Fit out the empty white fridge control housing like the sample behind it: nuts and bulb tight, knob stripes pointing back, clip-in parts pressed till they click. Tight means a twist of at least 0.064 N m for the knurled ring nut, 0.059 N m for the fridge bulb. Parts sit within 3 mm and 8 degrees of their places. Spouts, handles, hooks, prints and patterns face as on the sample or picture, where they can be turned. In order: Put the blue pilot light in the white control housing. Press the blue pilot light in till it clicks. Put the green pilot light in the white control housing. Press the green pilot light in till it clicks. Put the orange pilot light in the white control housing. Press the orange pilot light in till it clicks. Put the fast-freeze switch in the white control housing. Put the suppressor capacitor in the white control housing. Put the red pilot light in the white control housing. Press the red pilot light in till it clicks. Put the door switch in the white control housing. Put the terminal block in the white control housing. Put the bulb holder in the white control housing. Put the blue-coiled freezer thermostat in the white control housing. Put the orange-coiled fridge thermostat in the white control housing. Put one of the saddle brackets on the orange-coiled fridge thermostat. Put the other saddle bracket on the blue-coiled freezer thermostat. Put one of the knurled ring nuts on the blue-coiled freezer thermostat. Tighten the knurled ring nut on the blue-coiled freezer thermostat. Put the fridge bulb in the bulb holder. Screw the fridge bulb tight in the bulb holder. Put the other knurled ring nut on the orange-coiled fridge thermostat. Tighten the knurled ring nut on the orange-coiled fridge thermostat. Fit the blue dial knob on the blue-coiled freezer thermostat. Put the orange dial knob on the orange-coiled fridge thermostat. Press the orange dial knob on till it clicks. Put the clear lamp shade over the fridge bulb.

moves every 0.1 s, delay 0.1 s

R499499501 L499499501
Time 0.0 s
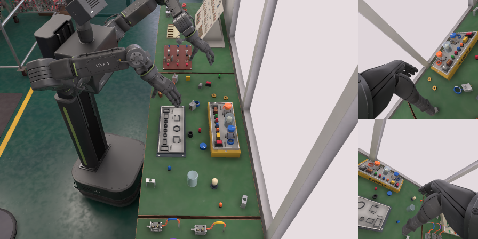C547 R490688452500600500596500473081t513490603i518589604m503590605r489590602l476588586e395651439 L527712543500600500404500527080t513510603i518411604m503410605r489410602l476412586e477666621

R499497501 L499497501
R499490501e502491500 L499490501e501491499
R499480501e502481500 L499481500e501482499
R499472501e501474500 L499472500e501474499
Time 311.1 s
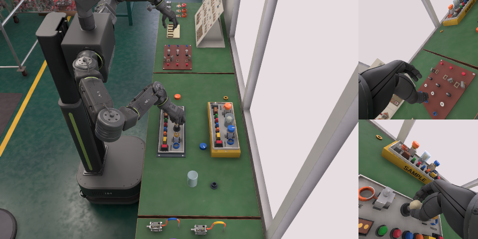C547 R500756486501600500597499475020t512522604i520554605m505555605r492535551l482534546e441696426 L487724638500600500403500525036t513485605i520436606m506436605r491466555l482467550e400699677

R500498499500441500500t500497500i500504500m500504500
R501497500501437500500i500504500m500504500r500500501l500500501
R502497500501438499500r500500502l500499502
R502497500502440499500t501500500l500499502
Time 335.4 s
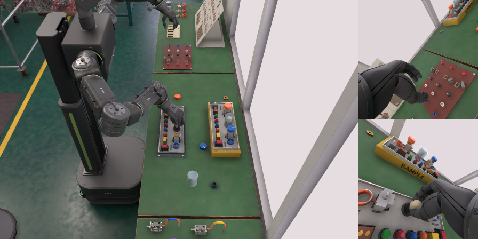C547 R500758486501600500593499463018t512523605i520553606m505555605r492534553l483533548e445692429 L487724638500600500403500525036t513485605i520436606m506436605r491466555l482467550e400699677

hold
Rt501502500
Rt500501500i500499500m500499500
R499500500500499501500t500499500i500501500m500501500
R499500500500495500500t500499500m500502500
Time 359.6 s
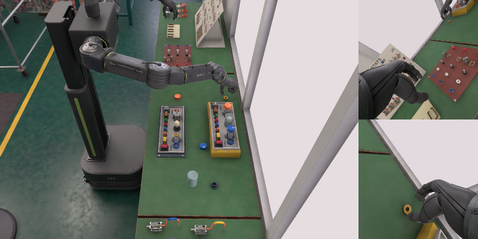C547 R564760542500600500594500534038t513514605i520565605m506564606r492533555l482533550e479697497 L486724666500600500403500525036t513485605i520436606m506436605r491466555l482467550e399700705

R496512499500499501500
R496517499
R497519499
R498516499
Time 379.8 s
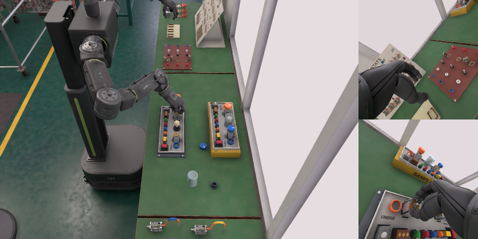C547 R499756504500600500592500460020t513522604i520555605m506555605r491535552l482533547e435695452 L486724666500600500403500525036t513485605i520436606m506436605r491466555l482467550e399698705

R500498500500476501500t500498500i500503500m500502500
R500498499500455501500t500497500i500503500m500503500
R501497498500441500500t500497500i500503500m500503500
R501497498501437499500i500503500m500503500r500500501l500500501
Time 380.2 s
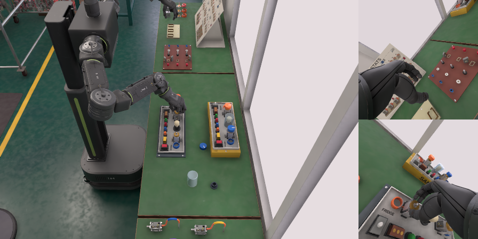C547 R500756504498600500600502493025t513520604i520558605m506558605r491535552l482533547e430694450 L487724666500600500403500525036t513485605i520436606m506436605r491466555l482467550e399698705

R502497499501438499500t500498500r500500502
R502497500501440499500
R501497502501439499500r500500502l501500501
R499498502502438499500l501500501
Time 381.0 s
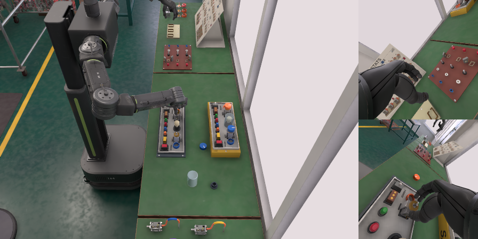C547 R500756504500600499508501600030t512518604i520561605m506561605r491534555l482533549e433694451 L486724666500600500403500525036t513485605i520436606m506436605r491466555l482467550e399699705

R498501499501456501500
R498500499500477500500
hold
hold
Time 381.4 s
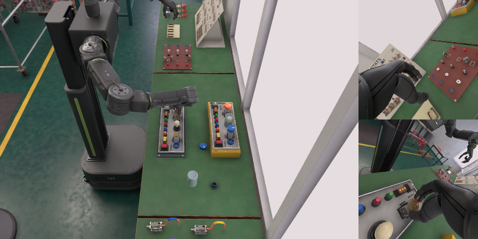C547 R500756504500600501459500591030t512518604i520561605m506561605r491534556l482533550e446694457 L487724666500600500403500525036t513485605i520436606m506436605r491466555l482467550e399699705

hold
R500500500499501501500t500503500i500497500m500497500
R500500500500502501500t500505500i500495500m500495500
R499500500500503500500i500495500m500495500
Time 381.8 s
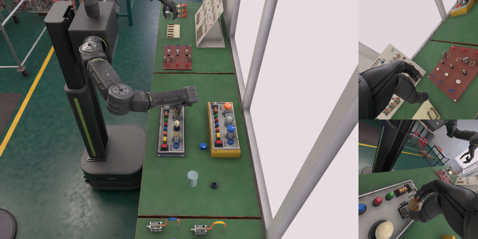C547 R500756504500600500459500591028t512519604i520560605m506559605r491534556l482533550e446694457 L486724666500600500403500525036t513485605i520436606m506436605r491466555l482467550e399699705

R498499500500508500500t500504500i500495500m500495500
R498499500500527499500t500502500i500495500m500495500
R499499500500547500500t500499500i500495500m500499500
R499498500500559500500t501501500i499499500m500498499
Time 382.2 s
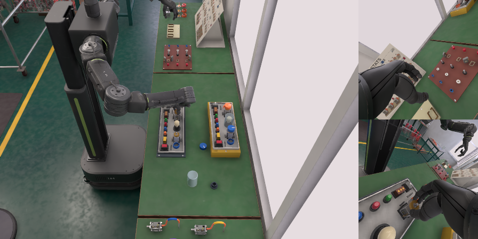C547 R500756504500600499478501598020t512521605i520554606m506555606r491534556l482533550e443694455 L487724666500600500403500525036t513485605i520436606m506436605r491466555l482467550e399699705

R499498500500561500500t501505499i499499499m500497499r500500499l501500499
R499498501501557499500i499499499r500500498l501500498
R500498501501552499500i500497499
R500498501501548499500r500500498
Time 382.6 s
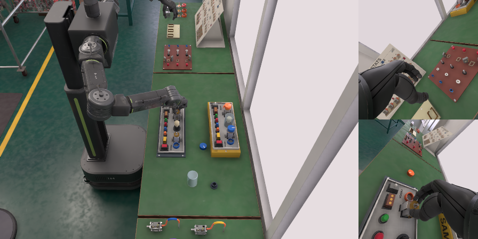C547 R499756504499600499548502588019t512522605i520554605m506555606r491534554l482533548e429694450 L486724666500600500403500525036t513485605i520436606m506436605r491466555l482467550e399699705

R500498500501546499500r500501498l500500499
R500499500501545499500
R500499500501545499500m499496498
R500498499500547499500e507499501
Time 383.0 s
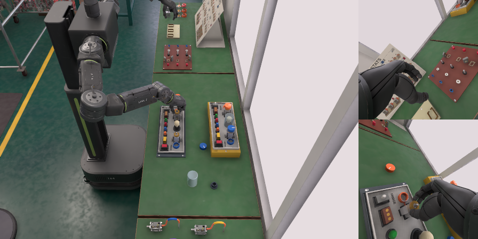C547 R500756504498600500588501548019t512522605i520553605m506554606r491534552l482533547e423694448 L486724666500600500403500525036t513485605i520436606m506436605r491466555l482467550e399699705

R500498499500549499500
R500499499500556499500
R499501500500558499500e540501512
R499500500500543498500
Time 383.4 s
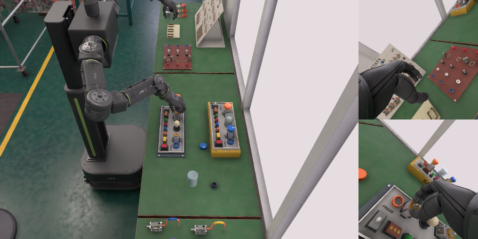C547 R500756504499600501599502487019t513522605i520553605m505554605r491534552l482533547e428694449 L486724666500600500403500525036t513485605i520436606m506436605r491466555l482467550e399698705

hold
R498500499499507500500
Rt500505499i499499500m500498500
hold
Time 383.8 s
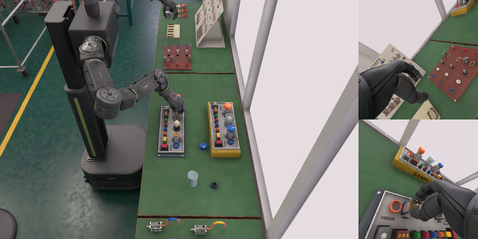C547 R500756504500600500592500460019t512522605i520553605m505554605r491534552l482533547e435694452 L486724666500600500403500525036t513485605i520436606m506436605r491466555l482467550e399699705

R499500500500500500500t500503500
Rt500501500i500499500m500499500
Rt500499500i501500500m500500499
R499500499500499500500t500498500i501501500m500501500
R499499499500495500500t500498500i500502500m500502500
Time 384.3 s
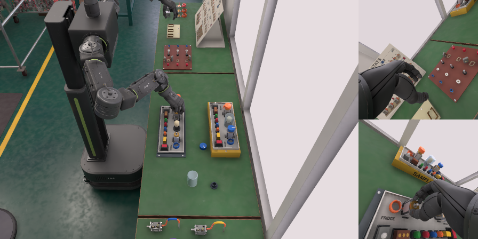C547 R500756504500600500592500460020t512521605i521554606m505555606r491534552l482533547e436694452 L486724666500600500403500525036t513485605i520436606m506436605r491466555l482467550e399699705

R500498499500475500500t500497500i500503500m500503500
R500497500500453501500t500496500i500506500m500505500r500500501
R501497499500440500500t500498500i500505500r500500502l500500501
R501497499501436500500
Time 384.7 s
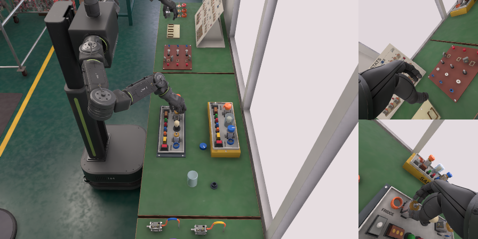C547 R500756504498600500600502495028t512518605i521558606m505559606r492534553l482533547e430694450 L486724666500600500403500525036t513485605i520436606m506436605r491466555l482467550e399699705

R502497499501437499500i499501500r500500502l500500501
R502497500501438498500l500500501
R501497501502438498500l500500501
R500498502502437499500
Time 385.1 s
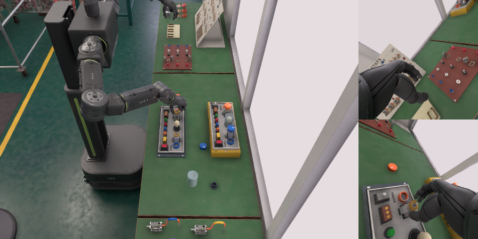C547 R500756504498600498575502566030t512518605i520560606m505560606r492534555l482533549e424693448 L486724666500600500403500525036t513485605i520436606m506436605r491466555l482467550e399699705

R499498502502434500500l501500501e537500511
R498499502502432500500
R498500500501431500500
R498502499501434500500e548499523
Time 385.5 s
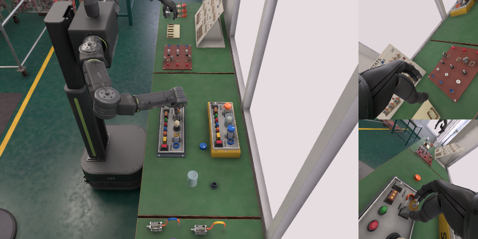C547 R500756504499600499504501600030t512518605i520560606m505560606r492534555l482533550e435693451 L486724666500600500403500525036t513485605i520436606m506436605r491466555l482467550e399699705

R499502499501454500500
hold
R499499499499493500500
hold
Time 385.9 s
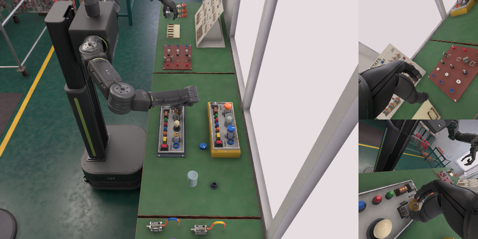C547 R500756504500600500455499589030t512518605i520560606m505560606r492534555l482533550e447693457 L487724666500600500403500525036t513485605i520436606m506436605r491466555l482467550e399699705

hold
Rt501504500i500496500m500496500
R499500500500501500500t501506500i500494500m500494500
R499500500500503500500t500506500i500494500
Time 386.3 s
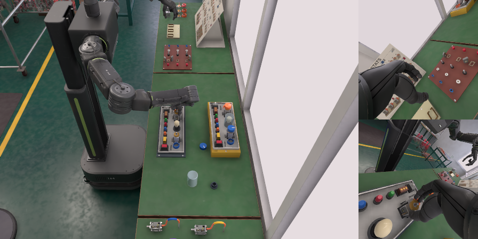C547 R500756504500600500454500589027t512519605i520559606m505559606r492534555l482533550e447693458 L486724666500600500403500525036t513485605i520436606m506436605r491466555l482467550e399699705

R499499500500508500500t500505500i500494500m500494500
R499499500500528500500t500500499i500498500m500494500
R499499501500548500500t501503499i500497499m500498499
R499498500500561500500t501506499r500500499l500500499e456497479
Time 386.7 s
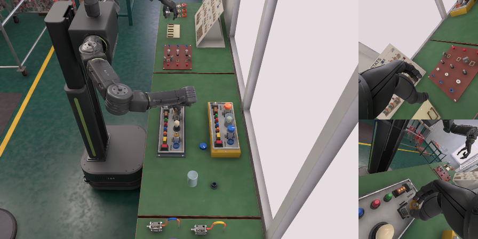C547 R500756504499600499473501596020t512521605i520555606m505553607r492534555l482533550e445693456 L487724666500600500403500525036t513485605i520436606m506436605r491466555l482467550e399699705

R499497500501563499500r500500498l500500498
R499497501501558499500
R499498502501553499500t501504499i499497499m500498499r500500498
R500498502501549499500
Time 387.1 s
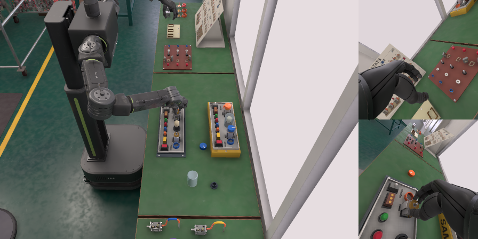C547 R500756504499600499545502589020t512522605i520555606m505555606r492534553l482533548e430693450 L486724666500600500403500525036t513485605i520436606m506436605r491466555l482467550e399698705

R500498501501548499500
R500498500501546499500
R500498500501546499500
R500498500500547499500
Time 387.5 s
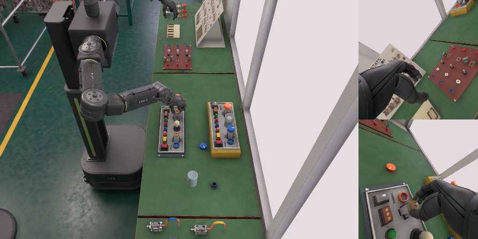C547 R500756504498600500587502549020t512522605i520554605m505554605r492534552l482533548e423693448 L486724666500600500403500525036t513485605i520436606m506436605r491466555l482467550e399698705

R500498500500550499500e517500503
R499499500500556499500
R499500500500559499500
R499499500499544498500
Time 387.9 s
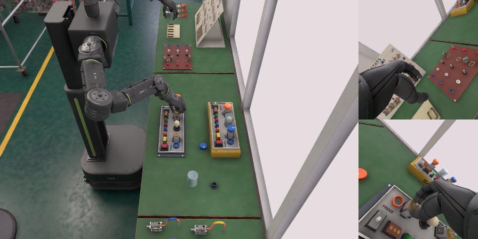C547 R500756504499600501599501488020t512522605i520554605m505554605r492534552l482533548e428693449 L486724666500600500403500525036t513485605i520436606m506436605r491466555l482467550e399699705

R499499500499523499500
hold
hold
hold
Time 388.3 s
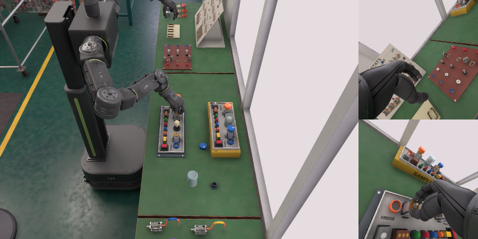C547 R500756504500600501592500460020t512522605i520554605m505554605r492534552l482533548e436694452 L487724666500600500403500525036t513485605i520436606m506436605r491466555l482467550e399699705

Ri500498500r500500499l500500499
Rt500501500i500499500m500499500l500500499
R499499500500499500500t500499500i500501500m500501500r500500501l500500501
R499499500500495500500t500498500i500501500m500502500r500500501l500500501
R499498500500475500500t500498500i500502500m500502500
R500497499500454500500t500497500i500503500m500503500
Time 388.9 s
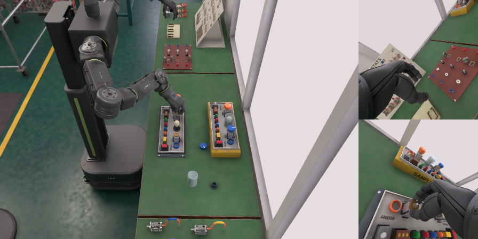C547 R500756504500600500592500462022t512521605i520556606m505555606r492534553l482533548e436694452 L486724666500600500403500525036t513485605i520436606m506436605r491466555l482467550e399699705

R500497498500440500500t500496500i500505500m500505500
R501497498500436500500t501498500r500500501l500500501
R502497500501437499500r500500502
R502497501502438499500l500500501e502496500
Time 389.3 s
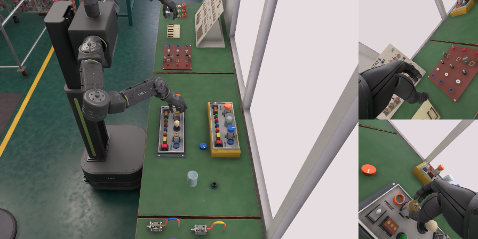C547 R499756504498600499597503524030t512517605i520560606m505560606r492534553l482533548e425693448 L486724666500600500403500525036t513485605i520436606m506436605r491466555l482467550e399699705

R501498501502438499500l501500501 Le500502500
R499498502502436499500r500500501e526497506
R498499501502434499500
R498499501502432499500l500500501
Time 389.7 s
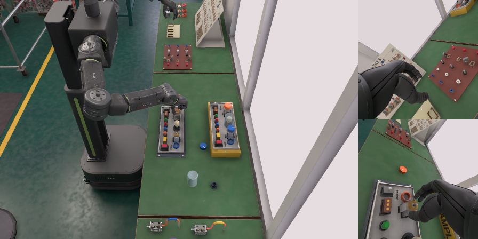C547 R500756504498600498553502585031t513517605i520561606m505561606r492534555l482533549e428693449 L487724666500600500403500525036t513485605i520436606m506436605r491466555l482467550e399699705

R498501500501431500500e549499520
R498502499501435500500
R499501499501454501500
R499501499500477501500
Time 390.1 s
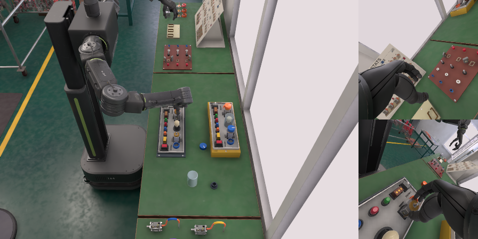C547 R500756504500600500473500596031t513517605i520561606m505561606r492534555l482533550e443692455 L487724666500600500403500525036t513485605i520436606m506436605r491466555l482467550e399699705

R498500499
hold
hold
Rt500504500i500496500m500497500
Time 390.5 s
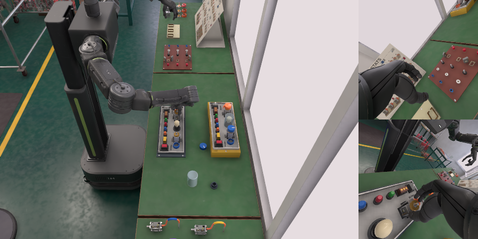C547 R500756504500600500455500589031t513517605i520561606m505561606r492534555l482533550e447693458 L486724666500600500403500525036t513485605i520436606m506436605r491466555l482467550e399699705

R500500500500501500500t500506500i500494500m500494500
R499500500500503500500i500494500
R499499500500508500500t500505500i500493500m500494500
R499499500500527500500t500505500i500493500m500494500
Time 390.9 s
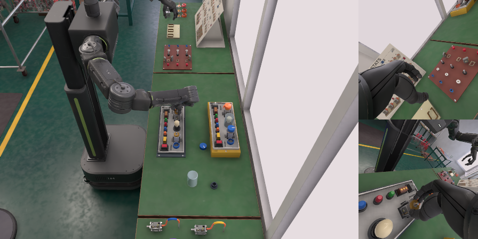C547 R500756504499600500456500590021t513522605i520556606m505556606r492534555l482533550e447693458 L487724666500600500403500525036t513485605i520436606m506436605r491466555l482467550e399699705

R499498501500548500500t500502499i500497499m500498499
R499498500500561499500t501505499r500500498l500500498e456497479
R499498500500563499500
R499498501501558499500t501505499r500500497
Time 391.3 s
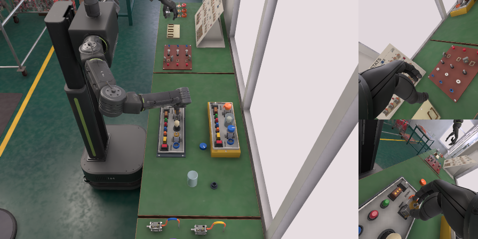C547 R500756504499600499502501600019t512522605i521554606m505555606r492534555l482533550e437693452 L486724666500600500403500525036t513485605i520436606m506436605r491466555l482467550e399699705

R499498502501553499500t501504499i499497499m500498499l500500498
R500498502501549499500
R500498501501547499500
R500498500501546499500
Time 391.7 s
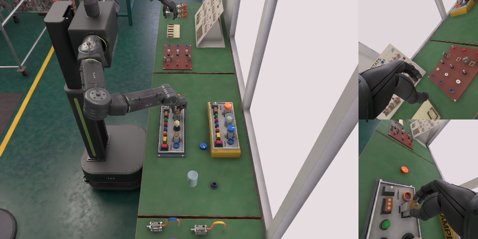C547 R500756504499600499564502577019t512523605i520554605m505555605r492534552l482533547e426692449 L486724666500600500403500525036t513485605i520436606m506436605r491466555l482467550e399699705

R500498499501546499500
R501497499501547499500
R501498499500550499500
R500499500500557499500e530499508 Le500500501
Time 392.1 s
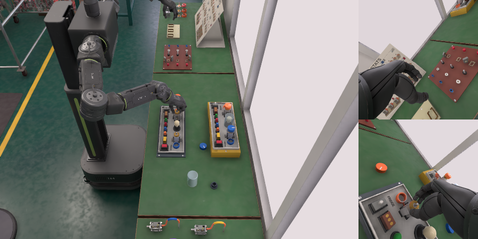C547 R500756504499600500595501530019t512523605i520554605m505555605r492534552l482533547e424693448 L486724666500600500403500525036t513485605i520436606m506436605r491466555l482467550e399699705

R498501500500560499500
R498500499500544498500
R499499499499523499500
hold
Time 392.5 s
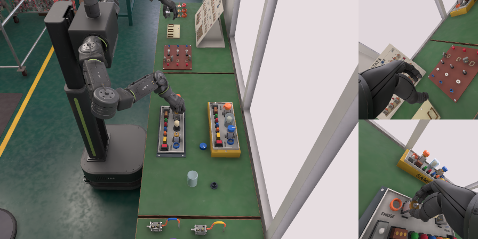C547 R500756504500600501594500465019t512523605i520554605m505554605r492534552l482533547e434693451 L487724666500600500403500525036t513485605i520436606m506436605r491466555l482467550e399699705

hold
hold
R499500500500499500500t501503499i499498500m500499500
Rt500501500i500499500m500499500
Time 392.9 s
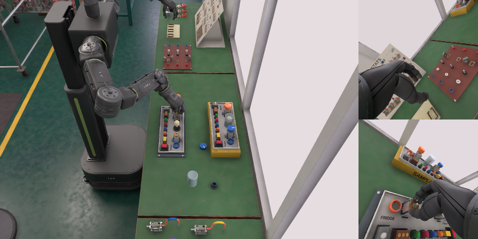C547 R500756504500600500591500459019t512523605i520554605m505554605r492534552l482533547e436693452 L486724666500600500403500525036t513485605i520436606m506436605r491466555l482467550e399699705

R499500500500499500500t500499500i500501500m500501500
R499499500500495500500t500499500i500501500m500502500
R500498499500475500500t500498500i500502500m500503500
R500497499500453501500t500497500i500503500m500503500
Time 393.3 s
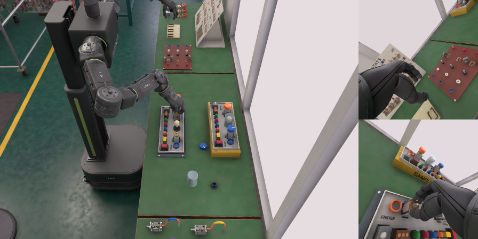C547 R500756504500600500592500462021t512521605i520555606m505555605r492534552l482533547e436693452 L486724666500600500403500525036t513485605i520436606m506436605r491466555l482467550e399699705

R501497499500440500500t500496500i500506500m500504500r500500501l500500501
R501497499501436499500r500500502
R502497499501437499500i500503500
R502497500501438499500m500501500r500500502l501500501e501496499
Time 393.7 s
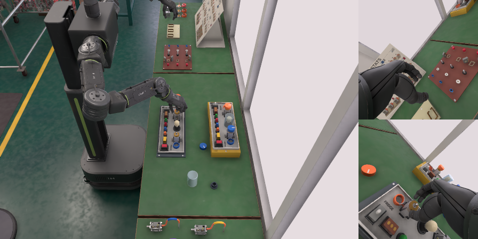C547 R500756504498600499597502524029t512518605i520560606m505560605r492534553l482533548e425693448 L486724666500600500403500525036t513485605i520436606m506436605r491466555l482467550e399699705

R501498502501438499500t501500500l501500501
R499499502502437499500l500500501
R498499502502435499500r500500501l500500502e535498510
R498499501502432499500l500500501
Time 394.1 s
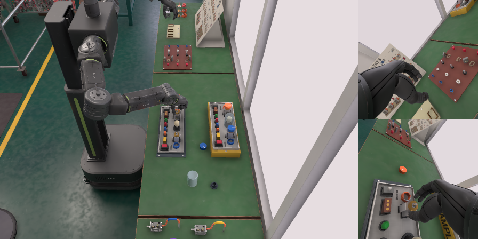C547 R500756504498600498553502585031t513517605i520561606m505561605r492534555l482533549e428692449 L486724666500600500403500525036t513485605i520436606m506436605r491466555l482467550e399698705

R498501500501431500500
R498502499501434501500e550501524
R498502499501454501500
R499500499500476500500
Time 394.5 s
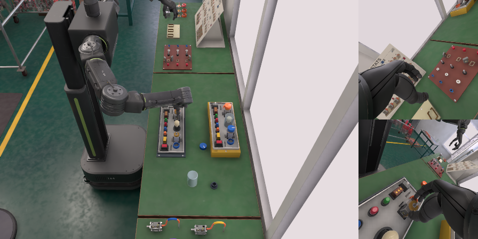C547 R500756504500600500474500596031t513517605i520561606m505561605r492534556l482533550e443692455 L487724666500600500403500525036t513485605i520436606m506436605r491466555l482467550e399698705

hold
hold
hold
Rt500503500i500496500m500497500
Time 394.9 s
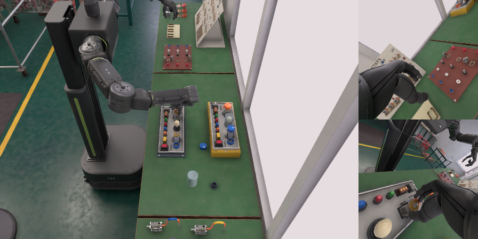C547 R500756504500600500454500589031t513517605i520561606m505561605r492534556l482533550e448692458 L486724666500600500403500525036t513485605i520436606m506436605r491466555l482467550e399699705

R499500500500502500500t500506500i500493500m500495500
R499500500500503500500m500495500
R498500500500508500500t500505500i500493500m500495500
R499499500500525500500t499500500i500498500m500495500
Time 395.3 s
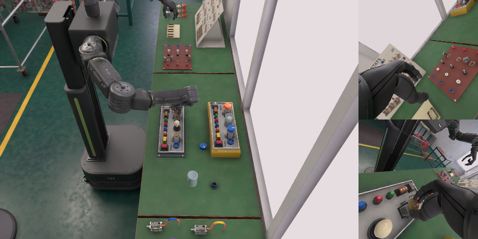C547 R500756504500600500456500590022t513522605i520556606m505556605r492534556l482533550e447692458 L487724666500600500403500525036t513485605i520436606m506436605r491466555l482467550e399699705

R499499500500544500500m500495500
R499498500500555500500t501505499i499496499m500499499r500500499
R499498500500557500500r500500498l500500498e460497483
R499498500501553499500t501506499 Le501502500
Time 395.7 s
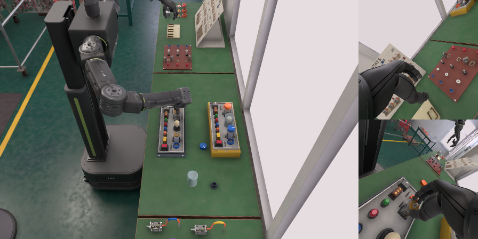C547 R500756504499600499497501600020t512521605i521554606m505554606r492534555l482533550e438693453 L486724666500600500403500525036t513485605i520436606m506436605r491466555l482467550e399699705

R499499501501549499500r500500498
R499499501501545499500r500500498l500501499
R500498501501543499500
R500499500501541499500
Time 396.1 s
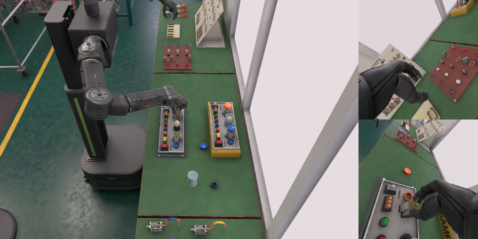C547 R500756504499600499556501583020t512522605i520554606m505555605r492534553l482533548e427692449 L486724666500600500403500525036t513485605i520436606m506436605r491466555l482467550e399699705

R500499500501541500500
R500499499501540500500
R500498499500541499500
R500498499500544499500e512499502
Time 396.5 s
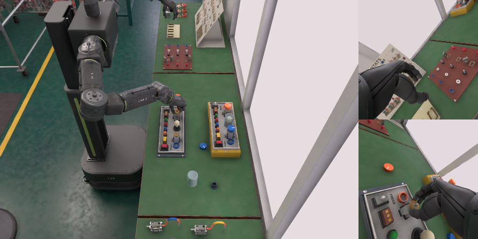C547 R500756504499600500589501545019t512522605i520554606m505555605r492534552l482534547e423693448 L486724666500600500403500525036t513485605i520436606m506436605r491466555l482467550e399699705

R500499500500548499500
R500500500500554499500
R499500500500555499500e542498514
R498500500500540499500
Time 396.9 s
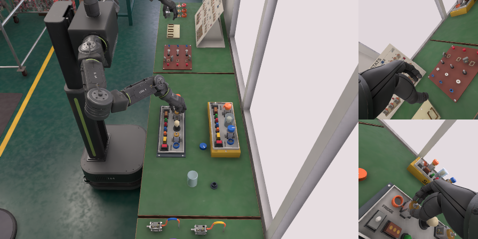C547 R500756504499600500599501489019t512522605i520553606m505555605r492534552l482534547e430693450 L486724666500600500403500525036t513485605i520436606m506436605r491466555l482467550e399699705

R499500499500521499500t502504499r500501499l501500499
hold
hold
hold
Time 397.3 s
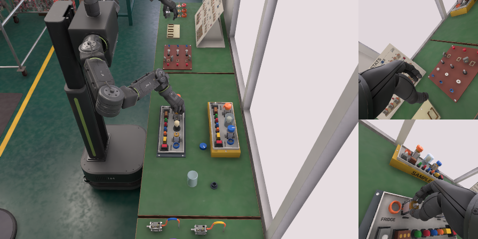C547 R500756504500600501589500455019t513522605i520553606m505555605r492535551l482534547e437692453 L487724666500600500403500525036t513485605i520436606m506436605r491466555l482467550e399699705

R499500500t501503499i499498499
R499500500500499500500t500501500i500499500
Rt500499500i500501500m500501500
R499499500500495500500t500499500i500501500m500502500
